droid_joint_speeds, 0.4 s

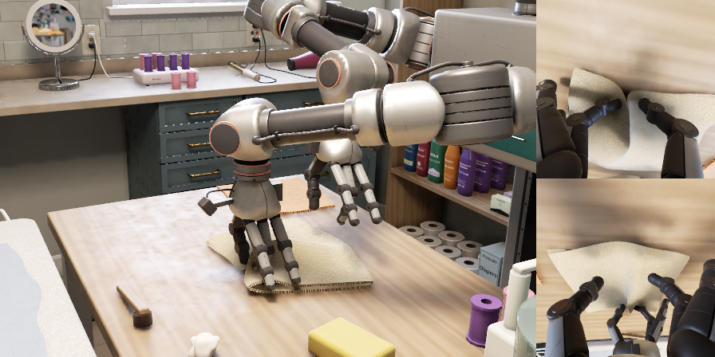R joints 107 16 -107 121 90 -71 10, 485 3 84, 12 4 -99, -6 100 4, 64, tips 0 -42 145, 23 102 129, 0 40 147, -23 102 129. L joints 92 7 -106 56 -80 79 -39, 639 22 20, 0 3 -100, 7 -100 -3, 22, tips 0 28 142, 23 -95 135, 0 -12 139, -23 -95 136. Torso joints 654. Base. Camera 1076 929 506, -43 -84 -32, -89 45 1

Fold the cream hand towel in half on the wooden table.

[0.00, 0.00, 0.00, 0.00, 0.00, 0.00, -0.01, 0.49, 0.000, 0.000, 0.000, 0.000, 0.000, 0.000, 0.000, 0.000, 0.000, 0.000, 0.000, 0.000, -0.01, -0.01, 0.00, -0.03, 0.00, 0.00, -0.01, 0.88, 0.000, 0.009, 0.009, 0.000, 0.022, 0.015, 0.000, -0.031, 0.019, 0.000, 0.021, 0.013, 0.000, 0.000, 0.000, 0.000]
